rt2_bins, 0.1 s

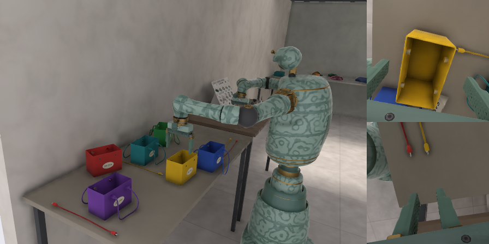R 399 -168 161, 0 16 -99, 100 4 0, 26. L 449 577 168, 0 0 -100, 100 -3 0, 110. Base. Camera -103 1630 688, 43 -85 -31, -88 -47 6

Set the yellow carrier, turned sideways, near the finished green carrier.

0 128 128 128 128 128 128 196 128 125 126 128 128 128 0 128 128 128
